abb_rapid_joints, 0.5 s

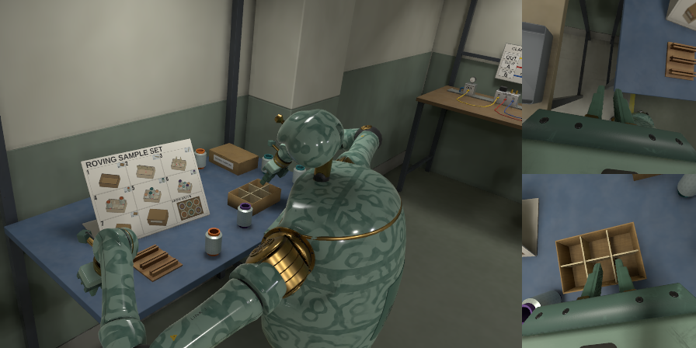R joints 42 97 -55 101 -116 49 16, 442 -579 106, 49 -12 -87, -23 -97 0, 24. L joints 52 66 -40 122 -142 93 -1, 490 298 168, 47 -17 -87, -34 -94 0, 18. Torso joints 338. Base. Camera -183 949 937, 35 -83 -44, -90 -43 9
T_ROB_R: MoveAbsJ [41.8,96.7,-55.2,101.3,-116.1,48.6,15.6], vmax, fine, tool0;
T_ROB_R: g_MoveTo 24.5;
T_ROB_L: MoveAbsJ [51.7,65.8,-40.3,121.9,-142.0,93.3,-1.3], vmax, fine, tool0;
T_ROB_L: g_MoveTo 17.9;
Set_torso [338.2];
Set_base [0.0,0.0,0.0];

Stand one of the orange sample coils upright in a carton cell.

T_ROB_R: MoveAbsJ [44.2,91.3,-46.8,107.7,-115.2,60.5,-2.3], vmax, fine, tool0;
T_ROB_R: g_MoveTo 85.1;
Set_base [0.0,0.1,0.0];
